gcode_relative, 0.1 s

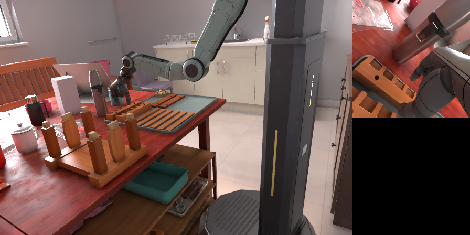R 716 172 82, 1 -16 -99, 98 21 -2, 37, tips 20 18 149, 19 95 150, 8 52 90, -13 48 80. Base. Camera -407 902 469, 65 -66 -36, -73 -68 -9

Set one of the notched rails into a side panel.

G91 G1 X0.8 Y-0.9 Z-0.1 A0.0 B0.0 C0.0 S36.8
